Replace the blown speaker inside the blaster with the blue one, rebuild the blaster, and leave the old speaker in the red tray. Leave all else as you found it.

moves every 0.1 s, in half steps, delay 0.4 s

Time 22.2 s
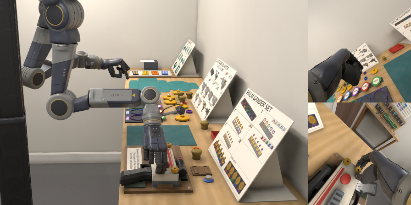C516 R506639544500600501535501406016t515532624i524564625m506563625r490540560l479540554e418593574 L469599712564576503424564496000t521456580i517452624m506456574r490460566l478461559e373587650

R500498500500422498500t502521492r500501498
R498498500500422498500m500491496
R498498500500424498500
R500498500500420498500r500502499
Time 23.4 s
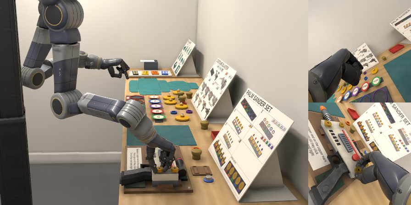C516 R506639544500600500569500573015t515532624i524563625m505562624r490543555l478542551e433593571 L469599712564576503424564496000t521456580i517452624m506456574r490460566l478461559e373587651

R494498502500472502500t500499500i499503500m500503500
R494498502500564502500t500498500i500504500m500504500
R494498502498608500500t500497499i500504500m500505500
R494498500498618500500t501495499i500504500r500499502l500500502
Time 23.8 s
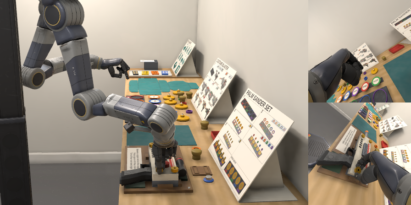C516 R507639544501600501486499599019t515530624i524564625m505563624r490543555l478542551e451589559 L469599712564577503424564496000t521456580i517452624m506456574r490460566l478461559e373587651

R496500500500622500500t501495500i500502500m501503501r500498506l501498505
R500500500500622500500m501502501r500498505l500499503
R500498498500614500500t500499501r500498507l501498505
R498498498498608498500l500499504
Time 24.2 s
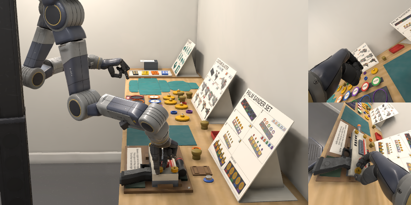C516 R506638544500600500551500586026t515527624i523568625m505567624r490543556l478542551e439592568 L469599712564576503424564496000t521456580i517452624m506456574r490460566l478461559e372587650

R498500496498602498500m500502500r500499504e426486536
R500500498500594498500l500500502e456488542
R502498500498590498500r500500502e478490542
R502498502498586500500e496492540
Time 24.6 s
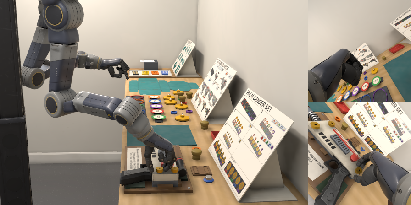C516 R505639544499600500600501508030t515524625i524569625m506569625r490540564l478539558e417592577 L469600713564576503424564496000t521456580i517452624m506456574r490460566l478461559e373587651

R500498502500586500500e512496536
R500498500500586498500t500506500i500496500m500495500e522502516
R502498500498586500500
R502498498500586500500m500495500
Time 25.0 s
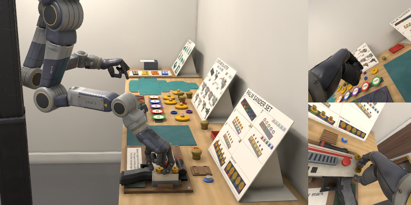C516 R506639544499600501583501444031t515524625i524569625m507570625r490540566l478539559e411590585 L469599712564576503424564496000t521456580i517452624m506456574r490460566l478461559e373587651

R500500498500590500500t500501500i500501500
R498502498500596500500t500506498i500498499m500497499r500500499
R496500496500586502500t501514495i499494498m499493497r500500497l501500498
R496498498500518502500t502522492i499489497m499490496
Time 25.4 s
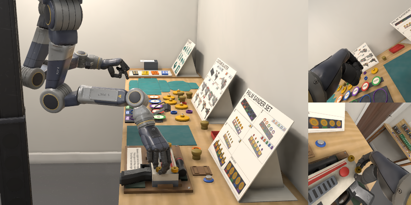C516 R506639545500600501532501405021t515529625i524566625m507565625r490540566l478540559e417592581 L469600713564576503424564496000t521456580i517452624m506456574r490460566l478461559e373587651

R500496502502444502500t503522492i499490497r500500497l501500497
R498496502502412500500r500500497
R498496502500408498500i498490497l500500498
R498496502500410498500i498489497m500493497r500500497l500500498
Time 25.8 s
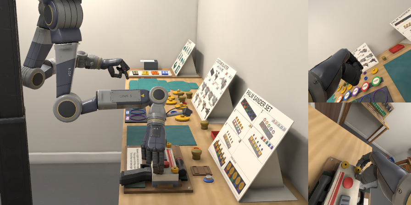C516 R506639544500600500500500400016t515532623i524564624m506561624r490540564l479540557e429593563 L469600712564577503423564496000t521456580i517452624m506456574r490460566l478461559e373587651

R500496500498414498500t502520493i498488497r500500497l500500498
R500496498498418498500l500501498
R498496498500420498500t501520493r500501497l500501498
R498496500500420498500
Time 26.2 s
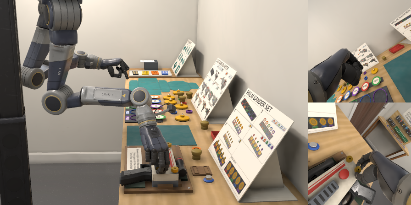C516 R506639544499600501563502422016t516533623i524565625m506562624r491540561l479540555e415591587 L469599713564576503424564496000t521456580i517452624m506456574r490460566l478461559e373587651

R500496500500418498500l500501498
R500496500500416498500r499501499
R500498502500406498500
R498496502500394500500
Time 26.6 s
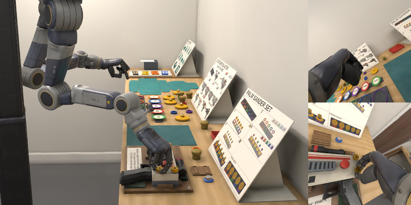C516 R506639544499600500596501471015t515533624i524565625m506562624r491541558l479541553e413590588 L469599712564576503424564496000t521456580i517452624m506456574r490460566l478461559e373587651

R498496502500384500500r500501499
R500496502500380498500
R498496504500382500500e574492404
R498496504500382500500
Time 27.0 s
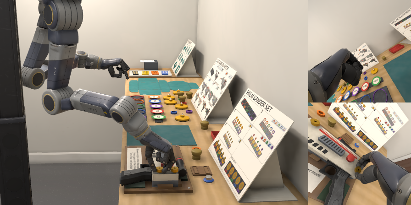C516 R506639544500600500590500544016t514533624i524565625m506562624r490541557l478541551e422593577 L469599712564576503424564496000t521456580i517452624m506456574r490460566l478461559e373587651

R496496502500380500500
R496496504500384500500
R496496502500422502500
R496496502500470500500
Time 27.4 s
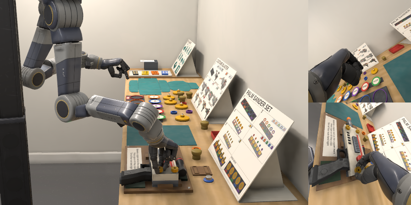C516 R506639544501600500521500598016t514532624i524564625m506561624r490542556l478541551e438592558 L469599712564577503424564496000t521456580i517452624m506456574r490460566l478461559e373587651

hold
hold
R496496502500550500500t502513496i499493498m500496499
R498496502500600500500t500502500i500499500m500499500
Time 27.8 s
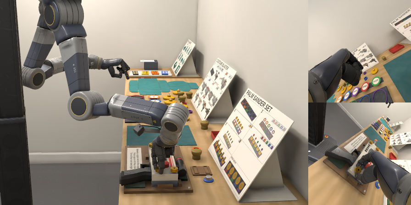C516 R507639544500600500475500597016t514532624i524564625m506561624r490542556l478541551e448587548 L469599712564577503424564496000t521456580i517452624m506456574r490460566l478461559e373587651

R496496502500620500500t501499500i500501500m500501500
R496496502500622500500t501498500i500503500m500503500
R496498502500622500500t501497500i500505500m500504500
R496500500500622500500t502495499i500505500m500505500r500499501l500499501
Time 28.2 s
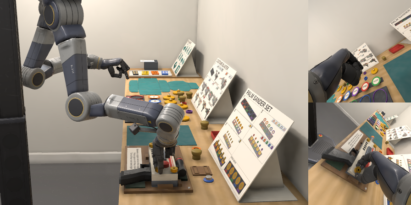C516 R506639544500600500510500599017t513532624i524564625m506562624r490542556l478541551e442590554 L469599712564577504424564496000t521456580i517452624m506456574r490460566l478461559e372587650

R496500500500620500500t502495499i500502500r500497503l500499504
R498498498500616500500t501496500i500501500m500503501r500499506l500499503
R498498496498604498500m500504501r500499505l501499506e448484568
R498500498498590498500t500500501
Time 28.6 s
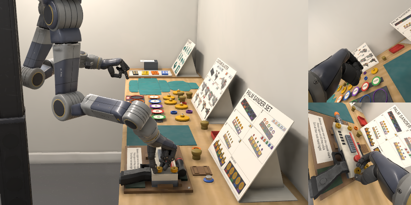C516 R506639544499600501590500544027t514526624i524569625m506566624r490541557l478541552e426593573 L469600712564577503424564496000t521456580i517452624m506456574r490460566l478461559e373587651

R500498498498584500500r500500502l501499504
R500498500498582500500r500500502l500500502
R500498500498580498500r500500502e500496514
R500498500500580498500t500505500i500497501m500497501r500500503l500500501
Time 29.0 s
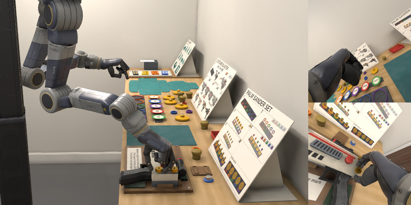C516 R506639544499600501596501472031t515523624i524569625m506570625r490540562l479539558e414591587 L469600712564576503424564496000t521456580i517452624m506456574r490460566l478461559e373587651

R500498498500584500500t500506499i500496500m500496500
R500498498500586500500t500506500i500495500m500495500
R500498498500588500500t500505500i500495500m500494500
R498500496500592500500t500502500i500498500m500499500
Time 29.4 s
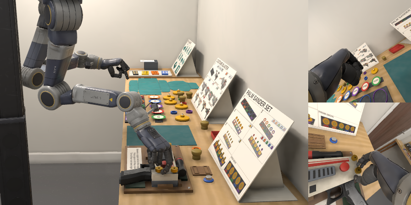C516 R506638545500600501568501427030t515524625i524569625m506570625r490540565l479539559e414590589 L469599712564576503424564496000t521456580i517452624m506456574r490460566l478461559e373587651

R496502496500590502500t501509497i499496499m500496498r500501498l500500498
R496500498500534502500t502516494i499493497m500493496r500500497
R498498500502458502500t503519493i499492497m500492496l501500497
R496496502504418502500t503518494i499491497m500492497r500500497l501501497
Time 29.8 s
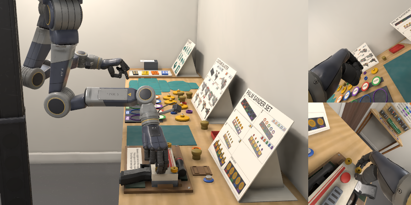C516 R506638544501600500508500400020t515530625i524564626m506565626r490540566l479539560e424593569 L469600712564576503424564496000t521456580i517452624m506456574r490460566l478461559e373587651

R498494502500410500500r500500497
R498496502498410498500t501517495r500500497l500500498
R498498500498414498500r500500497l500500498
R498498498498416498500
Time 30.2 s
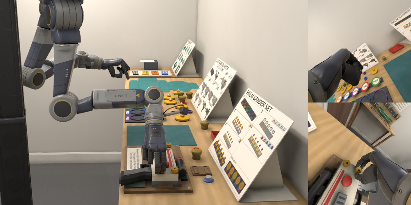C516 R506639544499600502529502404016t516532623i524563625m506563624r490540562l479540556e421593575 L469599712564576503424564496000t521456580i517452624m506456574r490460566l478461559e373587650

R498496498500418498500m500492497r500501497l500501498
R498496498500420498500
R498498498500420498500i498490497l500501498
R500496498500418498500r499501498l500501498
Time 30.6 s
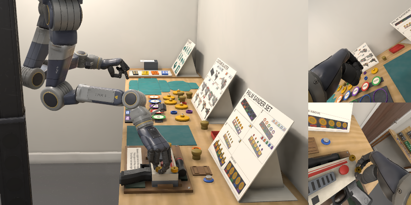C516 R506639545499600501576501435016t516532624i524563625m506563624r490540560l479540554e414590590 L469600712564577503424564496000t521456580i517452624m506456574r490460566l478461559e373587651

R500496498500410498500
R500498500500396498500
R500498500500386500500r500502499
R498496500500382500500
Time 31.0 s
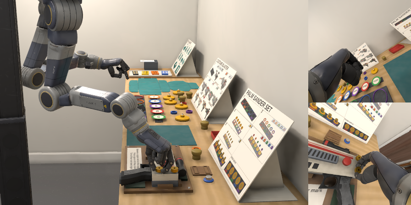C516 R506638544499600501599501490016t516532624i524563625m506563624r490541557l478541552e415591585 L469600712564576503424564496000t521456580i517452624m506456574r490460566l478461559e373587651

R498496502502382500500
R498496502502380500500e572484402
R496496502500380500500t500509498i499496499m500496499
R496496502498380502500t500501500i500501500m500501500
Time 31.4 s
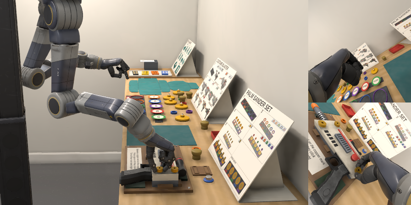C516 R506638544500600500567500574016t515532624i524563625m506563624r490543556l478542551e428593569 L469599712564576503424564496000t521456580i517452624m506456574r490460566l478461559e373587651

R496496502500434502500t500499500i500502500m500502500
R496498500502530502500t500498500i500503500m500504500
R494498500500596500500t499497499i500504500m500504500
R494498500500618500500t499495499i500505500m500504500r500499502l500499501
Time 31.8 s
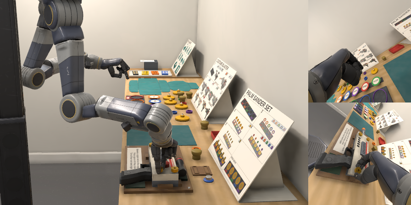C516 R507638544501600500495500600018t516530625i524563625m506563625r490543556l478542551e444589550 L469599712564576503424564496000t521456580i517452624m506456574r490460566l478461559e373587651

R494498500500620500500r500497504l501497503
R496500500500618500500t500497500m500502500r500498507l501498505
R498500500500618500500r500499504l500499503
R500500500498616500500m500501501l500500502
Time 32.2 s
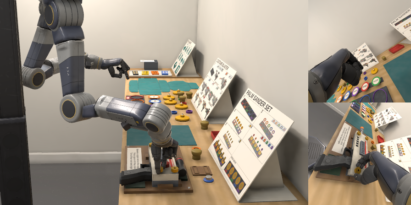C516 R506638544500600501554499584027t515526624i524568625m506568625r490542557l478541551e436592560 L469599712564576503424564496000t521456580i517452624m506456574r490460566l478461559e372587650

R498498500498608500500r500500502l500500502e442484576
R498498500498594500500
R500498500500586500500
R500500500500582500500r500500502l500500502e484490532
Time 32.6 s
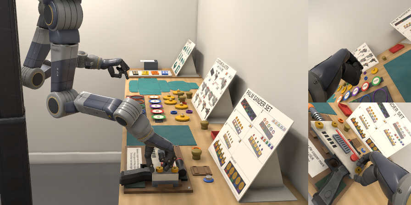C516 R506638544500600501597500523030t515524624i524570625m506569625r490541562l478539555e420593579 L469600712564577503424564496000t521456580i517452624m506456574r490460566l478461559e373587651

R500500500498580500500r500500502
R502498500498578500500r500500502
R502498502498580500500t500504500i500496500m500494499l501500501
R500498500500584500500
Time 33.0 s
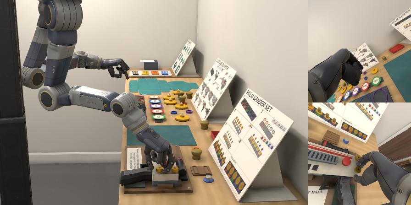C516 R506638544499600502590501457031t515524624i524570625m506570626r490541564l478539557e413590589 L469600712564576503424564496000t521456580i517452624m506456574r490460566l478461559e373587651

R500500498500588500500m500495500
R500502498500588500500t500503500i500496500m500496500
R496502496500588502500t500503500i500496500m500501500
R494500496500572502500
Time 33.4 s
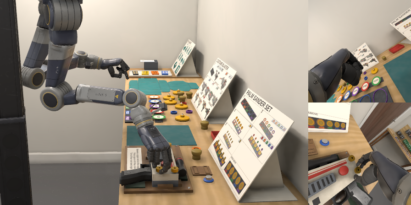C516 R506638545500600501549501413025t515527624i524567625m506566625r490541566l479539559e416591586 L469600713564576503424564496000t521456580i517452624m506456574r490460566l478461559e373587651

R496498498500510502500t500501500i499500500m500499500
R498498502502450502500t501509498i499497499m500494499r500500499l500500499
R498496504502422500500t502517495i499494498m500490497r500500497l500500497
R498496504500414500500t502519494i499492497m500491496
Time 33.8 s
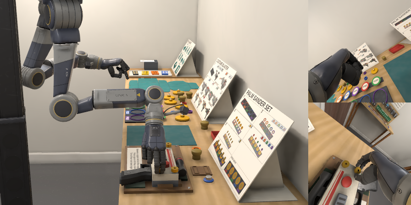C516 R506638544501600499489499401022t514527624i524563625m506566625r490541566l479539559e431592560 L469599712564577503424564496000t521456580i517452624m506456574r490460566l478461559e373587651

R498498500498412500500t500518494i498490497m499490496r500500497
R498498500498412498500i498490497m499489496r500500497l501501498
R498498500500414498500l501501498
R496498498500416498500m500490496r500500497l501501498
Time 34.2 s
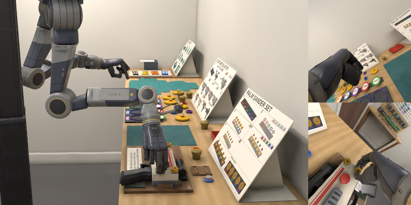C516 R506638544499600501544501410016t516532624i524563625m506563625r490541563l479539557e419592583 L468599712564576503424564496000t521456580i517452624m506456574r490460566l478461559e372587650

R496498498500416498500r500500497l500500498
R498498500500416498500
R500498500500414498500r500501497l500500498
R500498500502402498500
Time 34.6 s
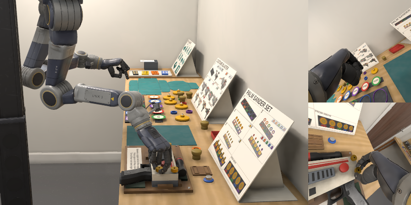C516 R506638544499600501589501455016t516531624i524562625m505562625r490541560l479540554e414589591 L469600712564577503424564496000t521456580i517452624m506456574r490460566l478461559e373587651

R500498500502388498500
R500496500502382498500r499501499l500501499
R500496500502380498500
R500496500502380500500e570492396
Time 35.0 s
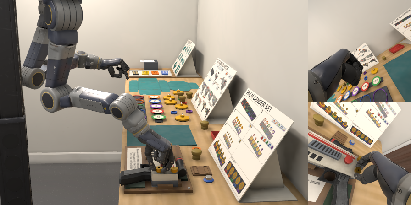C516 R506638544499600500597501522016t516531624i524562625m506562625r490541557l479540552e418592582 L469600712564576503424564496000t521456580i517452624m506456574r490460566l478461559e373587651

R500496502500380500500
R498496500500380500500
R498496502502384500500t499517494r500501499l500501500
R498496500502422500500
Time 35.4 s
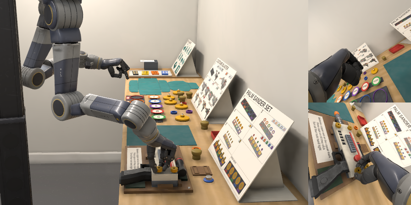C516 R506638544500600500543500590016t516531624i524562625m506562625r490542556l478541551e433593562 L469599712564576503424564496000t521456580i517452624m506456574r490460566l478461559e373587651

R498496500502468500500
R498496500500494500500
hold
R498496500500504500500t500515496i499493498m500492497
